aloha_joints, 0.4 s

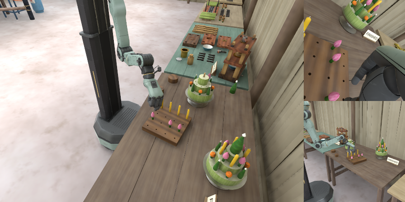R joints 34 10 105 -6 -76 -8, 534 -322 150, -9 -15 -98, 86 -51 0, 17, tips 19 30 149, 20 82 150, 8 52 90, -13 49 79. Torso joints 713. Base. Camera 864 -994 847, -34 67 -66, 88 47 2
[0.593, 0.167, 1.827, -0.106, -1.334, -0.133, 0.15, 0.019, 0.030, 0.149, 0.020, 0.082, 0.150, 0.008, 0.052, 0.090, -0.013, 0.049, 0.079, 0.713, 0.000, 0.000, 0.000]

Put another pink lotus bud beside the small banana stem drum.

[0.590, 0.167, 1.818, -0.108, -1.324, -0.129, 0.16, 0.019, 0.030, 0.149, 0.021, 0.082, 0.150, 0.007, 0.052, 0.090, -0.013, 0.049, 0.080, 0.713, 0.000, 0.000, 0.000]
